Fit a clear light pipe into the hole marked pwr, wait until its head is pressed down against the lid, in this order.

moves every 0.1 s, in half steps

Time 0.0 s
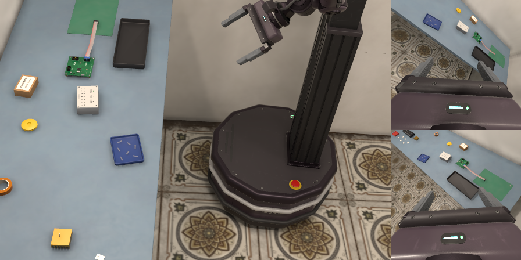C546 R501721655450566444428504570110e598713717 L540736564423564495464463586110e581640517

R502498502 L502498502
R502502502 L502502502
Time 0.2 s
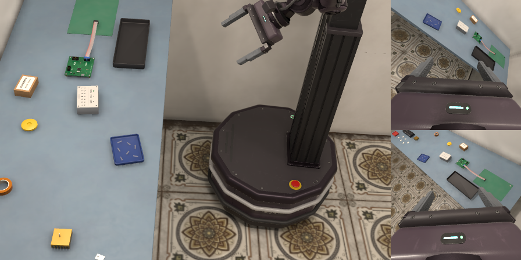C546 R501721655450566444428504570110e598713717 L540736564423564495464463586110e581640517

R502512502e500512500 L502510502e500512500
R504524502e500528500 L502522502e500526500
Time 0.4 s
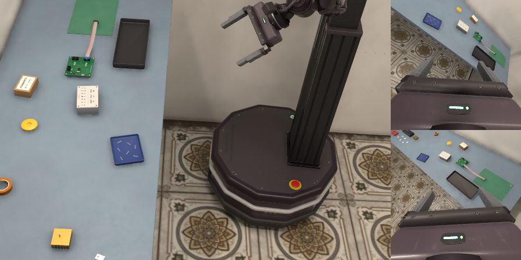C546 R501723655450566444428504570110e598714717 L540738564423564495464463586110e581641517

R504536502e498538500 L502534502e500536500
R502544502e502542500 L502544502e500544500
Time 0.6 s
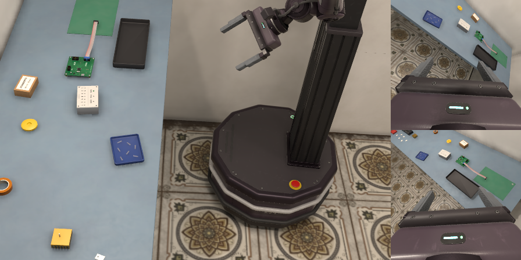C546 R501728655450566444428504570110e598718717 L539742564423564495464463586110e581645517

R502550500e506542500 L504550502e502550500
R502548500e506542500 L504548500e502548500
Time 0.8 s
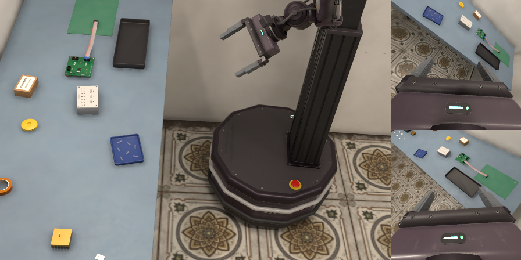C546 R501734655450566444428504570110e599723717 L540748564423564495464463586110e581651517

R502542502e502540500 L502542500e500542500
R504536502e498540500 L502536502e500538500
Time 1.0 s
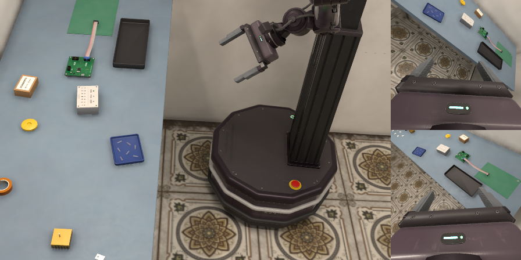C546 R501738655450566444428504570110e599727717 L540753563423564495464463586110e581655517

R502536502e498540500 L502536502e500538500
R502538502e498540500 L502538502e500540500
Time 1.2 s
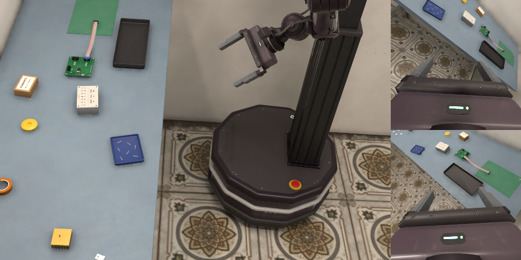C546 R501743655450566444428504570110e599732717 L540757564423564495464463586110e581660517

R502540502e500540500 L502540502e500540500
R502538502e500540500 L502538502e500540500
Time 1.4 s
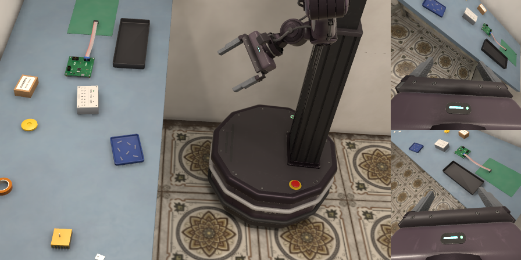C546 R501747655450566444428504570110e599736717 L539762564423564495464463586110e581664517

R502538502e498540500 L502538502e500538500
R502536502e498540500 L504536502e498538500
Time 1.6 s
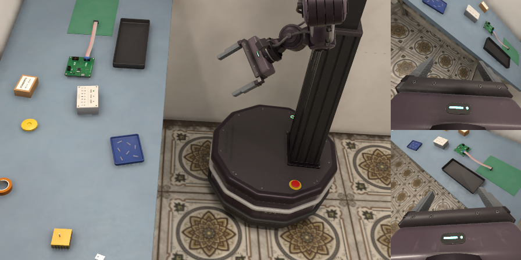C546 R501751655450566444428504570110e599741717 L539766564423564495464463586110e581669517

R502536502e498540500 L502536502e498538500
R502536502e498540498 L502538502e500538500
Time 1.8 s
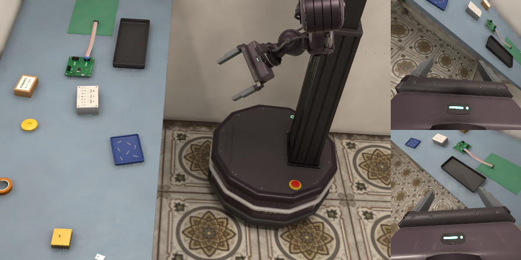C546 R501756655450566444428504570110e599745717 L540770564423564495464463586110e581673517

R504538500e498540498 L500536500e500538500
R502534500e496540500 L504532500e498534500
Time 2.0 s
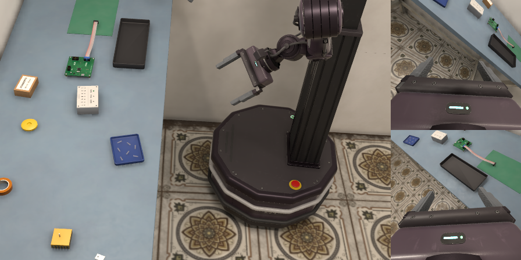C546 R501760655450566444428504570110e599749717 L540774563423564495464463586110e581677517

R502524502e490540499 L504524502e496526500
R502514502e490526499 L502514502
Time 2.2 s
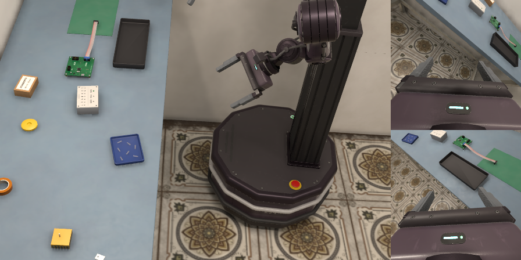C546 R501762655449566444428504570110e598754717 L540777564423564495464463586110e581680517

R502504502
hold
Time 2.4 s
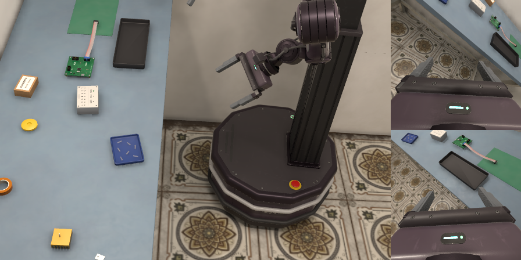C546 R501762655450566444428504570110e597755717 L540777564423564495464463586110e581681517

hold
hold
hold
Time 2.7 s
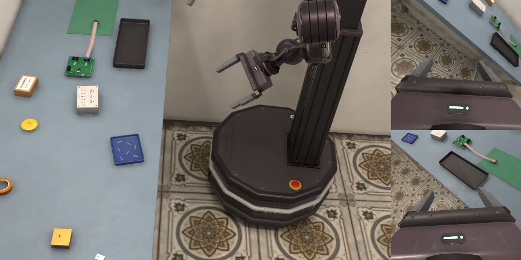C546 R501762655450566444428504570110e598755717 L540777564423564495464463586110e581681517

L487498491498500500500
L469500478496498500500
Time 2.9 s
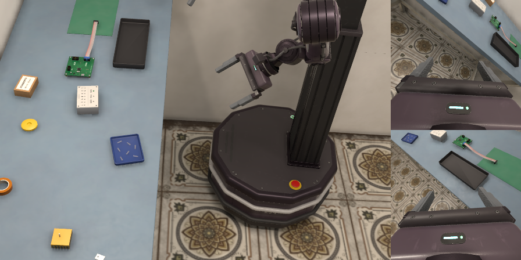C546 R501762655450566444428504570110e598755717 L538777563423564495464464586110e580680517

L454502465496496500500
L443500454494496500500
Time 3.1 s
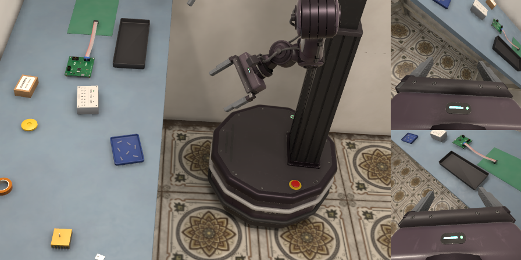C546 R501763655450566444428504570110e598755717 L533777559423564493463465586110e579677518

L434500445492496497500
L430500443492496497500
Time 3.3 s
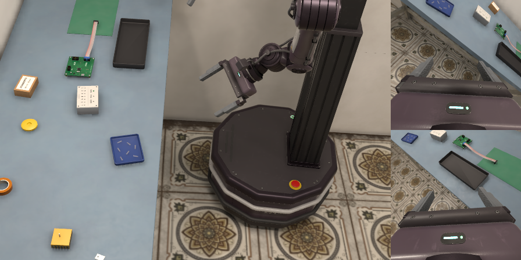C546 R501763655450566444428504570110e598755717 L526778553424564490461468586110e578671518

L428500441490494497500
L428500441490494497500
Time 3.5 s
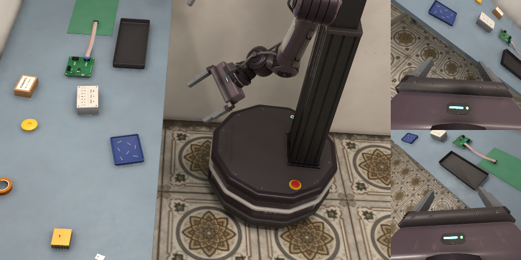C546 R501763655450566444428504570110e598755717 L517778546425564486459471587110e578668519

L428500441490494497500
L428500441488494497500
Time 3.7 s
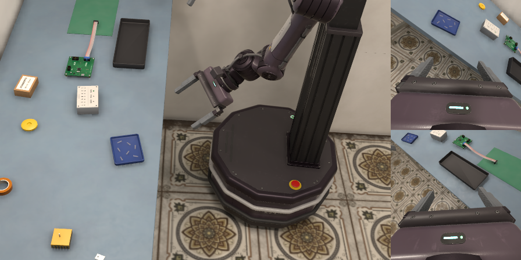C546 R501763655450566444428504570110e598755717 L509778540425564482457474587110e578666519

L428500441486492497500
L428500443486492497500
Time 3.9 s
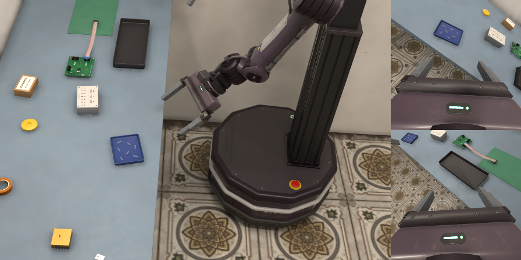C546 R501763655450566444428504570110e598755717 L500778533427564477454479587110e579668519

L428500443484490497500
L430502445482488495500
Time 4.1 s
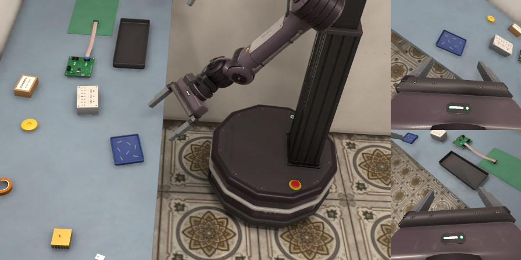C546 R501763655450566444428504570110e598755717 L492779526428563470451485586110e579671518

L445502456480488495500
L462502469482490495500
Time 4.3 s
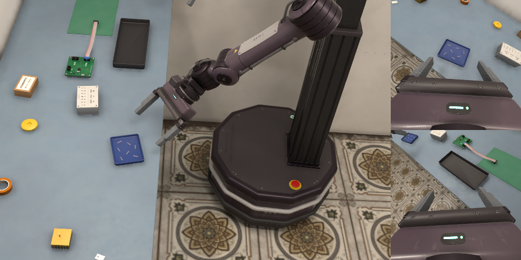C546 R501763655450566444428504570110e598755717 L485779521431562462447492584110e578677518

L481500485486492497500
L494500496490494499500
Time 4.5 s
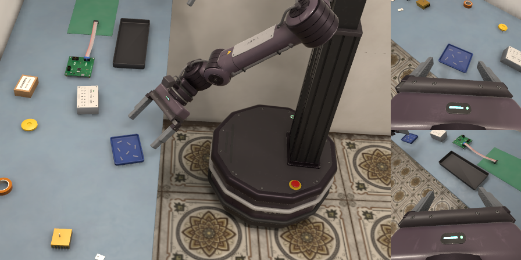C546 R501763655450566444428504570110e598755717 L482780519433561457444497583110e578682518

L500500500494498500500
L502498502496498500500
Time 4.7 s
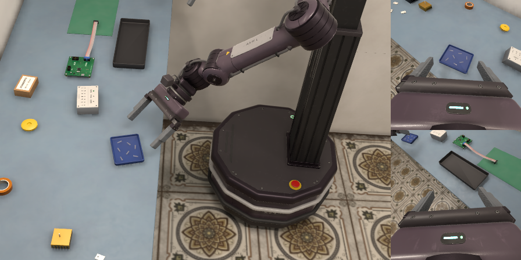C546 R501763655450566444428504570110e598755717 L482780519434560455443499582110e578683518

hold
L502498502500500500500
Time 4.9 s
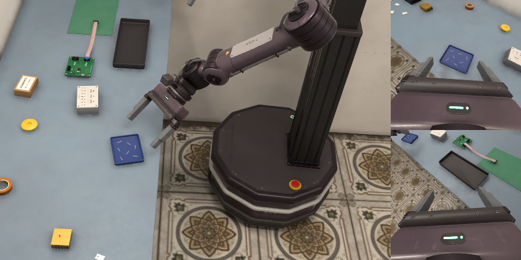C546 R501763655450566444428504570110e598755717 L482780519434559454443500582110e578684518

hold
hold
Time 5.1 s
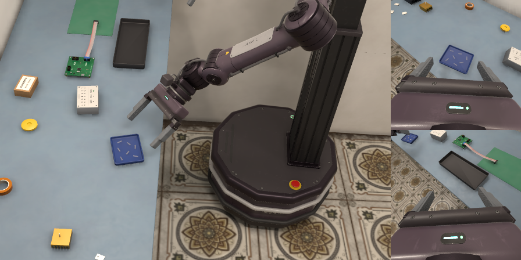C546 R501763655450566444428504570110e598755717 L482780519434560454443500582110e578684518

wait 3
L504498502
L506496502
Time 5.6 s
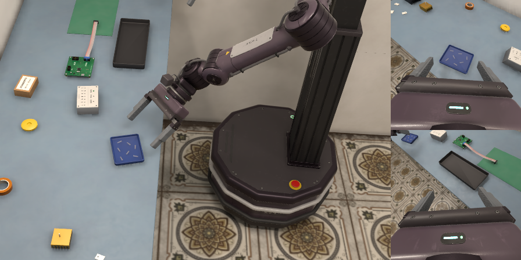C546 R501763655450566444428504570110e598755717 L482780519434560454443500582110e578683518

hold
hold
hold
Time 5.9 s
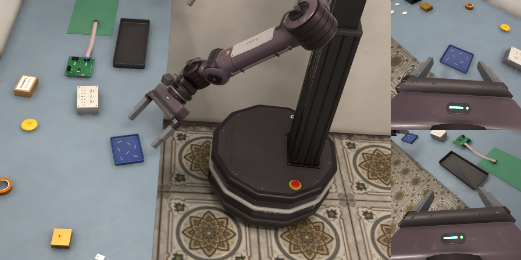C546 R501763655450566444428504570110e598755717 L482779519434560454443500582110e578683518

L496500498502498496491
L492502493507494490473
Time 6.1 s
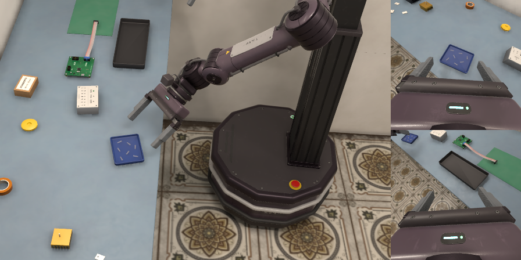C546 R501763655450566444428504570110e598755717 L482780519435561454442500582110e578683518

L491502489513490485500
L489502487515488481460
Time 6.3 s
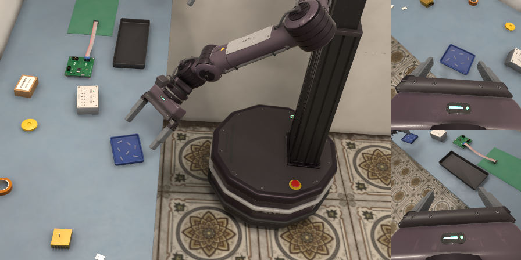C546 R501763655450566444428504570110e598755717 L481780517440566455440500580110e577684518

L487504485518484477460
L487504485520482475460
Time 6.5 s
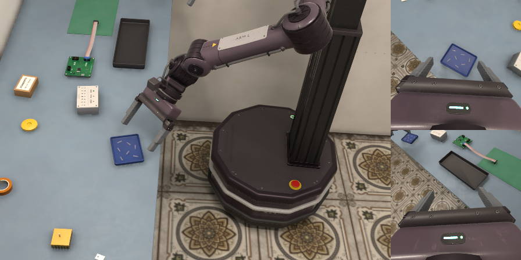C546 R501763655450566444428504570110e598755717 L479781515448574456435500576110e576688518

L489506485522484475500
L493508485524484478460
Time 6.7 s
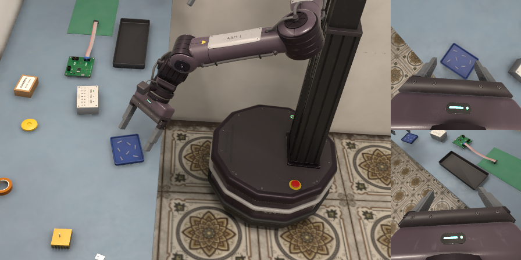C546 R501763655450566444428504570110e598755717 L477782514458581460430500572086e573693519

L493508487524484478460
L493506489524484478460
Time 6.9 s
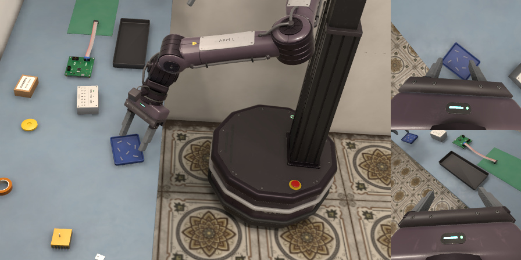C546 R501763655450566444428504570110e598755717 L476783512468588465426499567057e570698521

L494508494523484480460
L494510494523484480466
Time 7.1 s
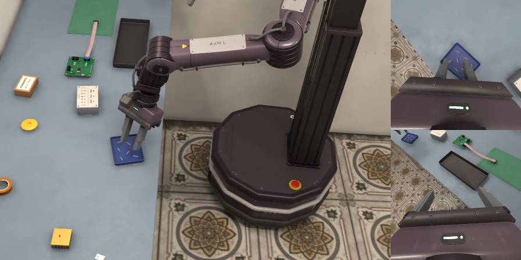C546 R501763655450566444428504570110e598755717 L475784511477593472422499563028e564703524

L496510494525484482500
L496510496525484482500
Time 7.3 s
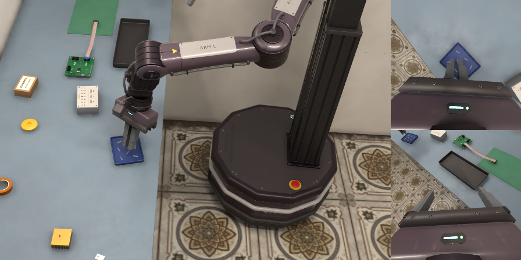C546 R501763655450566444428504570110e598755717 L474786510485597480418499558008e558706528

L498510496525484482500
L500510498525484484500
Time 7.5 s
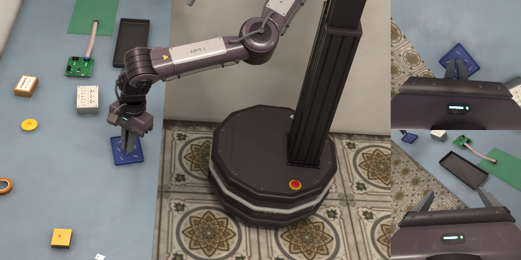C546 R501763655450566444428504570110e598755717 L474787509493599489415500553008e550707533

L502508498521486487500
L502506498517488491500
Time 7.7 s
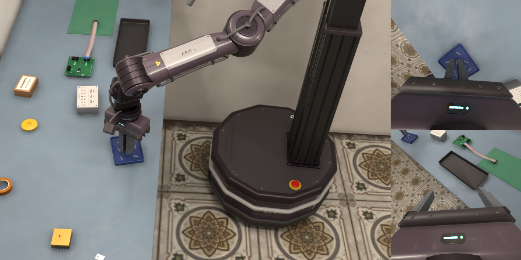C546 R501763655450566444428504570110e598755717 L473788509499600498412500548008e542705538

L499498492510490497500
L502498496506494496500e458472533
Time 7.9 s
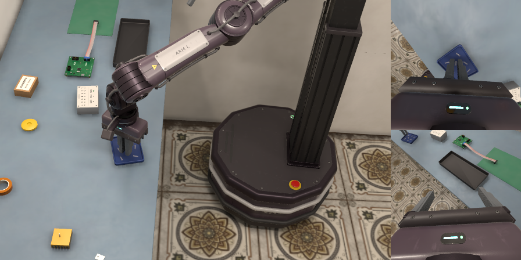C546 R501763655450566444428504570110e598755717 L473788508500600503411499545008e534701543

L510504507506496494500
L513508513e494498506
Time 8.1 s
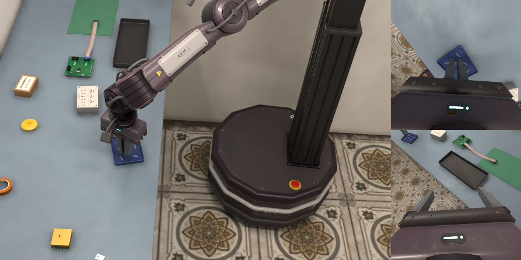C546 R501763655450566444428504570110e598755717 L473789509502600506410500544008e532699545

L508500505e502506496
L506498500500500500500e502504498
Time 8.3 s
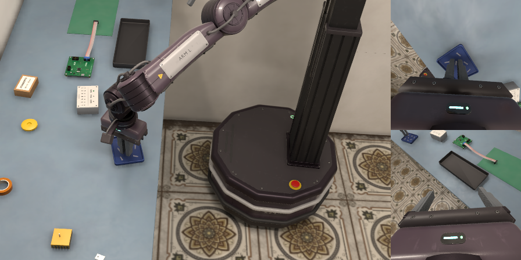C546 R501763655450566444428504570110e598755717 L473790509503600506410500544008e532700544

hold
L506496504
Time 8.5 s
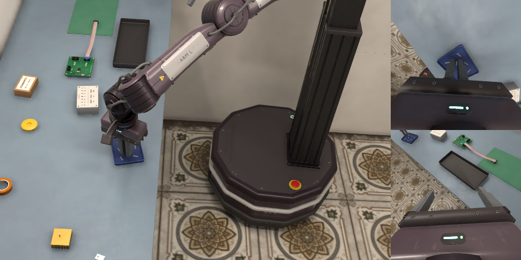C546 R501763655450566444428504569110e598755717 L473790509503600507410500543008e532700544

hold
hold
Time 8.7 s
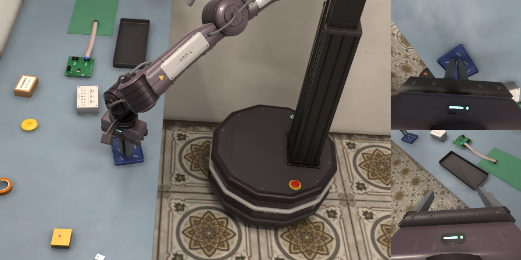C546 R501763655450566444428504570110e598755717 L473790509503600507410500543008e533700544

hold
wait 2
L506496504
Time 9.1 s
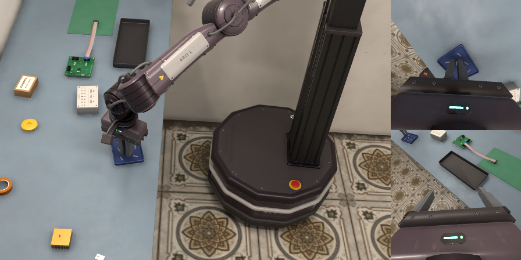C546 R501763655450566444428504570110e598755717 L474790509503600506410500543008e533700544

L508494507
hold
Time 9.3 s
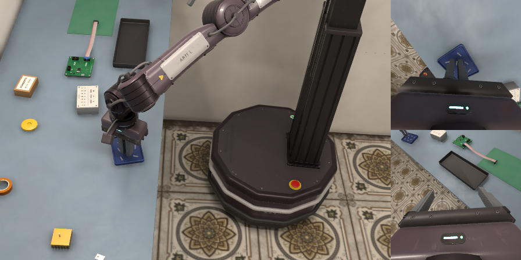C546 R501763655450566444428504570110e598755717 L474789509503600506410500543008e533700544

hold
hold
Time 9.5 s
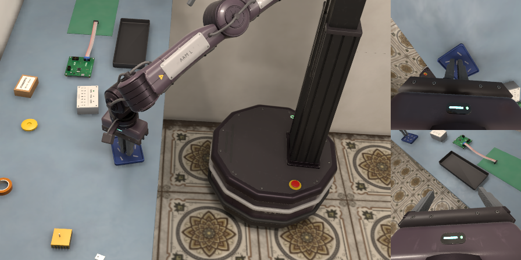C546 R501763655450566444428504570110e598755717 L474789509503600506410500543008e533701544

L500502502
L498506502
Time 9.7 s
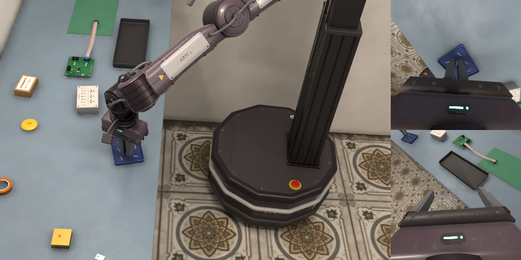C546 R501763655450566444428504570110e598755717 L474790509503600506410500543008e533700544

L502506506e500504504
L504506504e506512498
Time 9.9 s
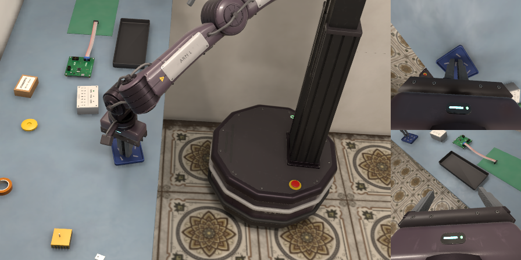C546 R501763655450566444428504570110e598755717 L473791509503600507410500543008e532700545

L506506502e504510500
L506504504e502508500
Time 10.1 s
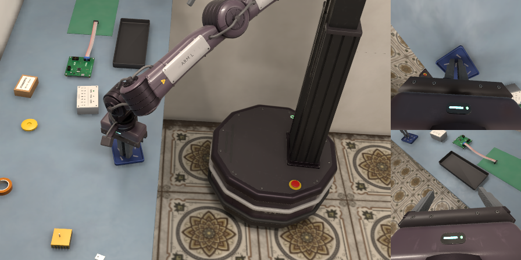C546 R501763655450566444428504570110e598755717 L473792509503600507410500543008e533701544

L502500504e502506500
L502500504e504508500
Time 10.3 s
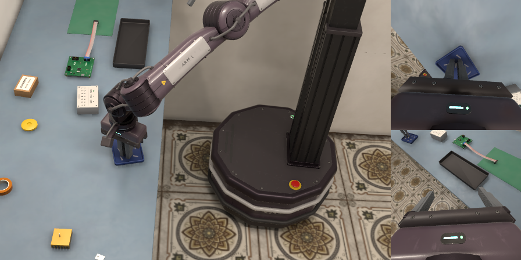C546 R501763655450566444428504570110e598755717 L473792509503600506410500543008e534702544

Le502506500
hold
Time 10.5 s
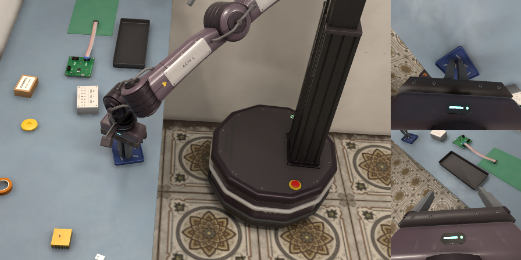C546 R501763655450566444428504570110e598755717 L473792509503600506410500543008e534703544

L506498502
hold
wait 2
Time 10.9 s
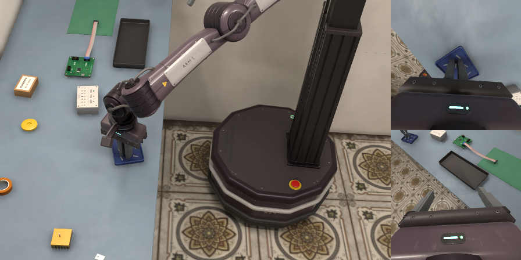C546 R501763655450566444428504570110e598755717 L473792509503600506410500543008e534703544

L504498504500500500493
hold
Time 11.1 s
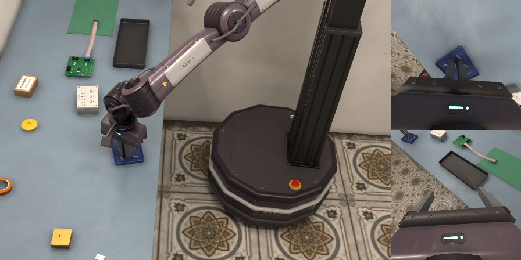C546 R501763655450566444428504570110e598755717 L473792509503600506410500543008e534703544

L504498504
hold
